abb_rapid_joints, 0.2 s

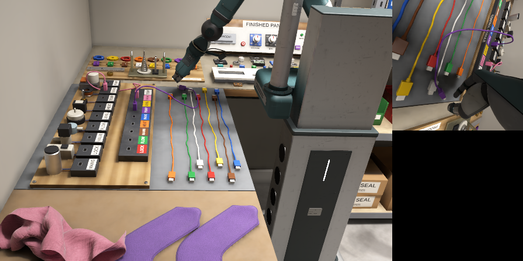R joints -70 24 126 -5 -82, 258 454 57, 69 15 -71, -60 67 -44, 8, tips 15 30 124, 16 63 126, 6 43 74. Torso joints 626. Base. Camera -1123 523 608, 87 -9 -49, -7 -100 6
MoveAbsJ [-70.1,24.2,126.4,-4.7,-82.3], vmax, fine, tool0;
g_MoveTo 8.2;
Set_thumb [14.9,30.0,124.3];
Set_index [15.6,63.2,125.7];
Set_middle [6.5,43.1,73.9];
Set_torso [626.3];
Set_base [0.0,0.0,0.0];

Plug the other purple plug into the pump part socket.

MoveAbsJ [-70.1,26.2,126.9,-6.7,-81.1], vmax, fine, tool0;
g_MoveTo 8.1;
Set_thumb [15.0,30.2,124.4];
Set_index [15.5,63.4,125.7];
Set_middle [6.4,43.2,74.1];
